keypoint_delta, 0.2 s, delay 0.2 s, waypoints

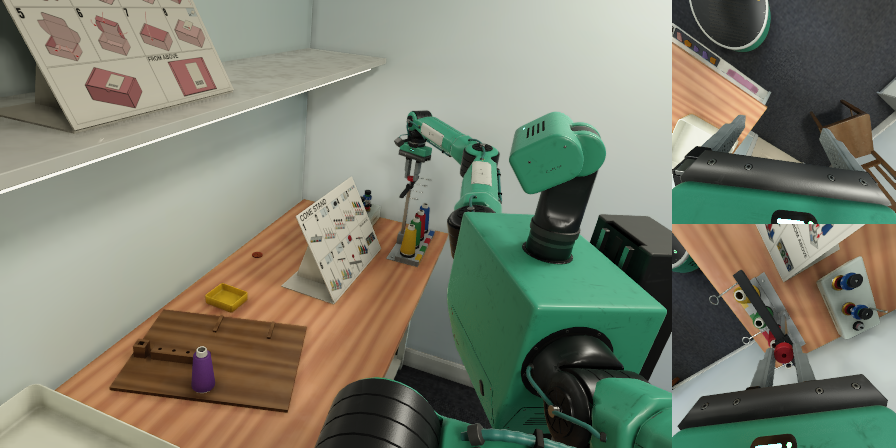R 329 598 1694, 1 100 1, -73 0 68, 27. L 43 454 195, 0 100 0, 8 0 -100, 110. Base. Camera 881, 4 43 90, 100 -8 0

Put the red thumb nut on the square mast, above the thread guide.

R500511499479499518518499482 L500500499500501501500500501 B500500500
